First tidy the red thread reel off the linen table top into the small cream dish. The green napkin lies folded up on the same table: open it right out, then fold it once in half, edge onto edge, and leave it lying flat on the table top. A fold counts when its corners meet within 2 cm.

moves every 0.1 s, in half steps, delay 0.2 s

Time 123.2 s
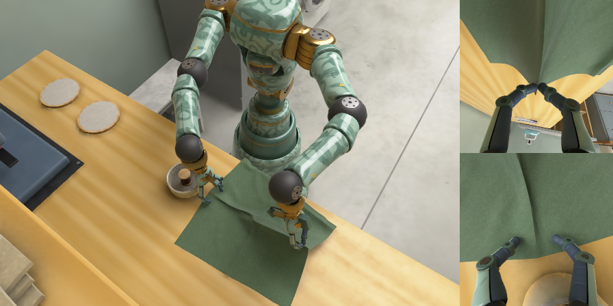C555 R478709357528592474431500427037t500476596i500524597e464668432 L530692317525590464562514577000t500507596i500496595e559657382

R500498508
hold
R500498508
hold
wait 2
R500502508
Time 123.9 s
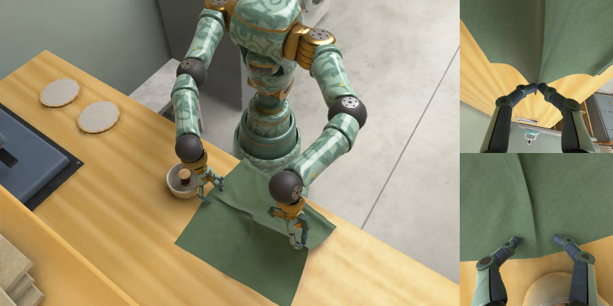C555 R478709357528592474431500427037t500476596i500524597e464668433 L530692317525590464562514577000t500507596i500496595e560657382

R500506508
hold
Rt500501500i500499500
Rt500507499i500490499
Rt500512497i500482496
R502502506t500515496i500478493
R502502506i500485495
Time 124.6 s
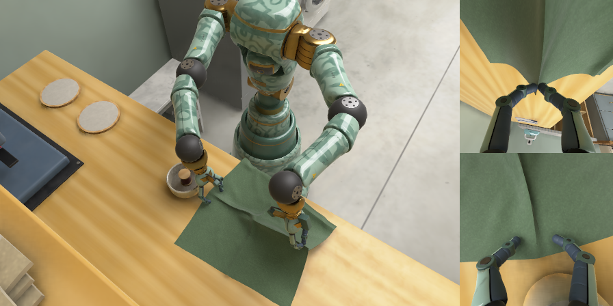C555 R478710357528592474431500427034t500477596i500523596e463669433 L530692317525590464562514577000t500507596i500496595e559657382

Rt500491502i500512503
hold
Rt500487503
Rt500490502i500510502
Rt500492502i500508502
